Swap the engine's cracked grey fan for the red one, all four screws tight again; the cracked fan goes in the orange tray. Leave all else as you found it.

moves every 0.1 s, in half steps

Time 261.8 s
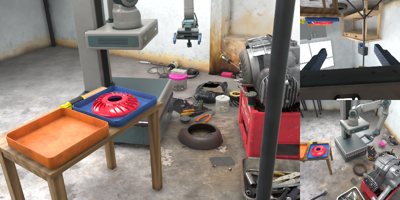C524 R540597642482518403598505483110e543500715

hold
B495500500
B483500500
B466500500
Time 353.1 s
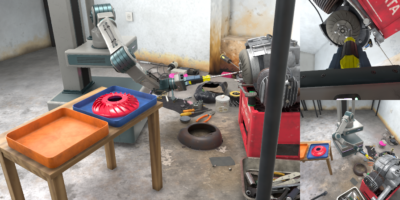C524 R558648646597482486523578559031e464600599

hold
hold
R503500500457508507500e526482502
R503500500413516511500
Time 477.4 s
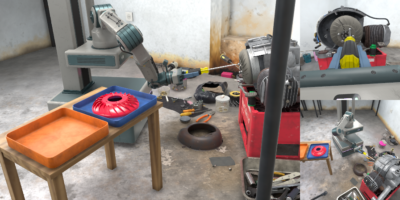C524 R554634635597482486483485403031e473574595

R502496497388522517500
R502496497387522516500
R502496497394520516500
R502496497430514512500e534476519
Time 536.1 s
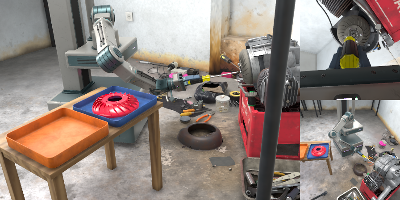C524 R555642632597481485524577559031e449597593

R504502501415518512500
R504504501389522515500
R504504498385522517500
R504502498385522517500
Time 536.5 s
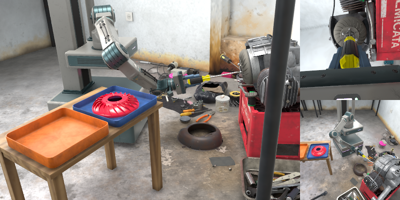C524 R556643632597481485519598496031e457592593

R504502498385522517500e545470504
R504502495385522517500
R502502494385522517500
R503502492387522516500
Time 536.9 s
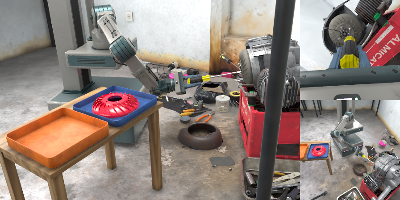C524 R556643632597481486502568426031e466586594

R502500494387524516500
R502498494387524516500
R502496494387524516500
R502496491387522516500
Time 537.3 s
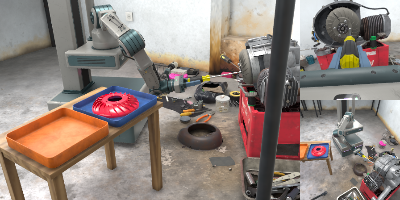C524 R556643631597482486487506401031e476580597

R501496493387522516500
R502494494385522514500
R501494496392522515500
R501494496429514510500e529484518
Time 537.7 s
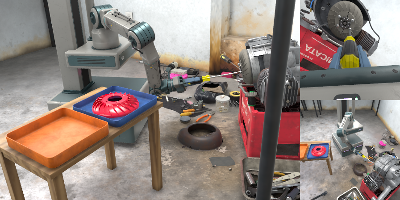C524 R555643630597482486477427435031e487573602

R501496496469506504500
R494498498
R486500502507500498500
R488500503547492491500
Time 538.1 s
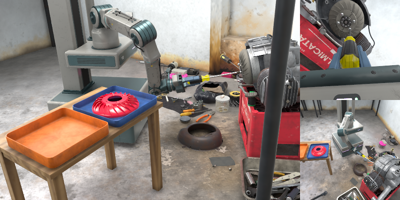C524 R554642630597482486477420445031e487573603

R496500505592484486500
R501498506619478481500
R499496507624476480500
R501496506624474480500
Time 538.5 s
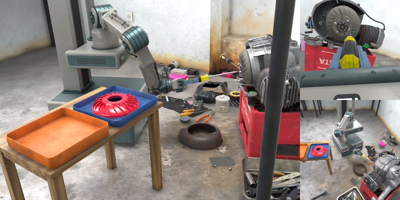C524 R554642631597481485481480404031e477578598

R501496506623474482500
R501498506623474482500e439532481
R501496506625476483500
R500498503626476481500
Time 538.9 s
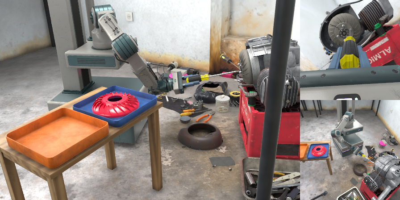C524 R554642632597482485500562422031e466585594

R500496503624476480500
R499500502624474480500
R500498500624474480500
R500498500623476482500
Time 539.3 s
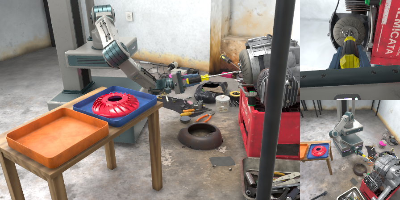C524 R554642633597481485519598499031e455592593

R500498500618476482500e450534502
R503498500585484488500
R504500498546490493500
R506500499518496496500
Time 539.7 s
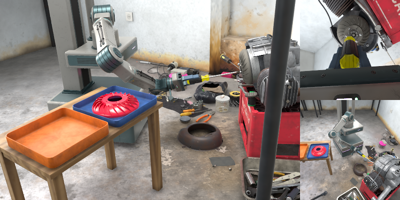C524 R554642633597481485524579557031e449597593

R502500497
R502500497
R502500494499500502500
R502500494
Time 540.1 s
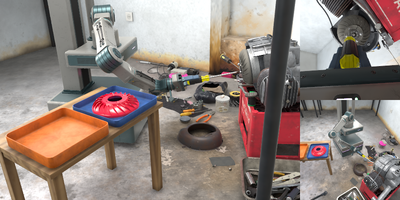C524 R554642632597481486524577559031e448597593

R502500494
R503500492
hold
R507498498
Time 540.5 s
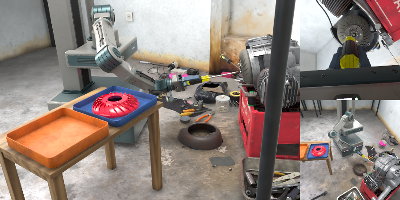C524 R554642632597481487523577559031e448596593

R509496502
R512496501
hold
hold
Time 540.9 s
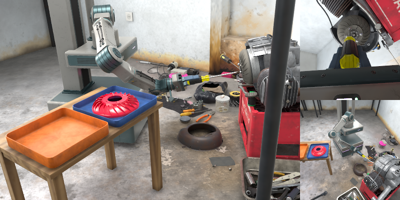C524 R554642632597481486524577559031e448597593

R505498496
R502498497
R502500494
hold
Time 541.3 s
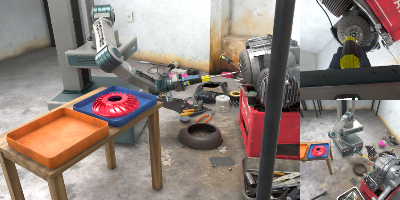C524 R554642632597481486523577559031e448596593

R502500494
R502500494
R503500492
hold
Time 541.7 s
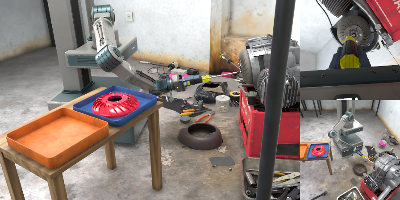C524 R555642631597481487523577559031e448596593

R504498501
R506496505
hold
R504498501
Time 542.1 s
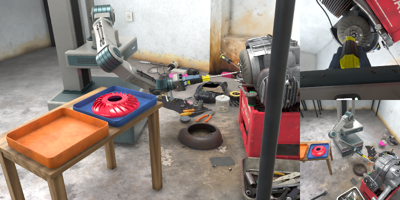C524 R555642632597481486523577559031e449596593

hold
hold
R504500501458510505500
R503502502415518512500
R503504502389522515500
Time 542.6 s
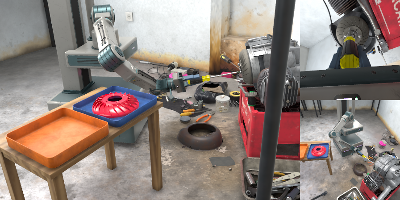C524 R555642632597481486523587544031e452595593

R503504500387522516500
R504504498385522517500
R504502498387522518500
R502502497388522517500
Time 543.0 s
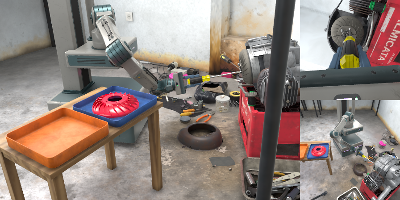C524 R556643632597481486511590457031e461589593

R504502495388522517500
R502502494387522516500
R502500494387524516500
R502498494387524516500
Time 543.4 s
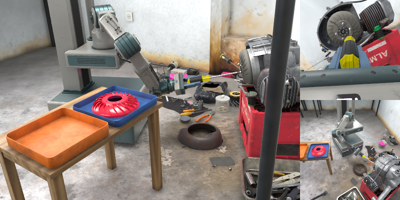C524 R556644632597481486496543410031e471583595

R502496494388524517500
R502496494388522517500
R502496494388522514500
R502496494387522516500
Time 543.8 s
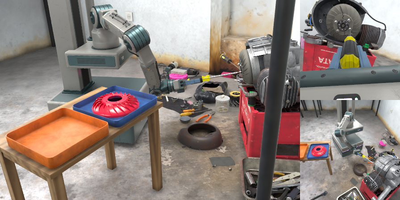C524 R555643630597481486479457412031e482576600

R501494496395522515500e548476527
R502494497431514510500
R502496497472506504500
hold
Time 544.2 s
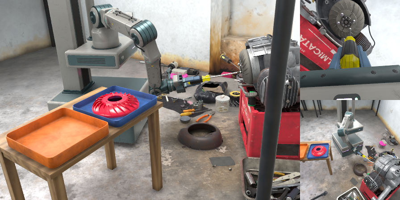C524 R555643630597482486477419446031e488572603

hold
hold
R478502503e483510489
R449504504508504499500e448524470
R419498487534508499500e389530441
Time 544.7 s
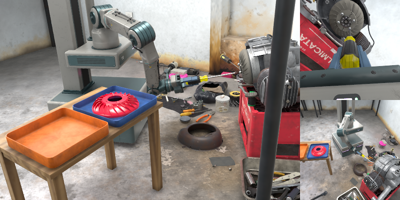C524 R551643630597482485476420445031e484574601

R407480463562510495500e365510436
R406460435580512491500e362476443
R417446418588512487500
R428434406592514486500
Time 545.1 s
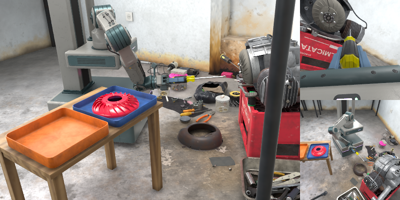C524 R533637619595489469468457416031e458571589

R436430403592514483500
R440426401589516480500
R442426399586518478500e371392509
R442426402584520477500e373390523
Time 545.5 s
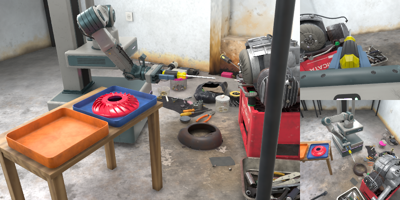C524 R521622599590501456456518412031e432550587

R438426404584522474500e379390538
R433426407582526473500e385392553
R427430411582532473500e391398565
R419434415580538469500e408400573
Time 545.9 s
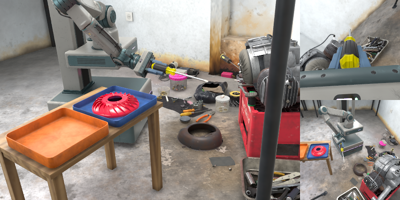C524 R508608580582515444451569447031e409529597

R414436418577542466500e426404579
R406444425571548464500e432418581
R402448431567554463500e437432581
R397458437562560459500
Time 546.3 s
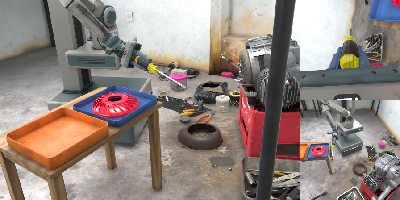C524 R489596564566528431464593504031e394512613

R395464443554564456500
R392472449547568456500
R390478455540572455500
R391484458533576455500
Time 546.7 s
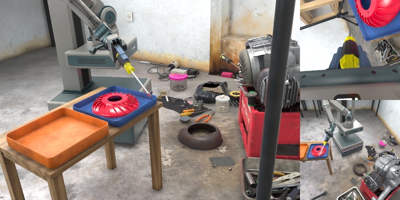C524 R467590553541538417506589545031e387503625

R391490461526578454500
R393494462517580455500
R393498465512582456500
R396500465504582455500
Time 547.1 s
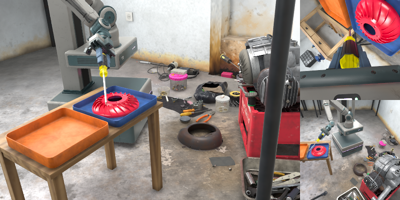C524 R446589546506544410557572539031e385502628

R397502466499584456500e487534475
R401502464490584457500e487546465
R401504461485584458500e488554460
R400504453477578454500e480560464
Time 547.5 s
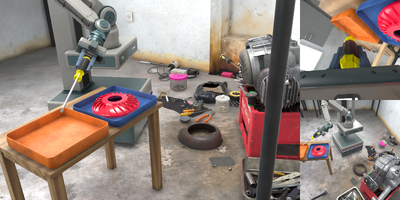C524 R428589540473544414585552500031e382510623

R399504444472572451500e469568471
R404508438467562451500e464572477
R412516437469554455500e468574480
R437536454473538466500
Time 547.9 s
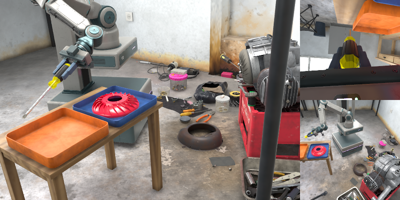C524 R406592528447543427584513447031e376524618

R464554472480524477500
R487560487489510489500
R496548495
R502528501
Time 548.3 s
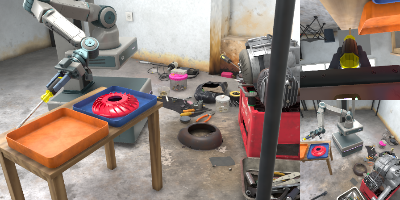C524 R401602524444542429578499438025e374535614

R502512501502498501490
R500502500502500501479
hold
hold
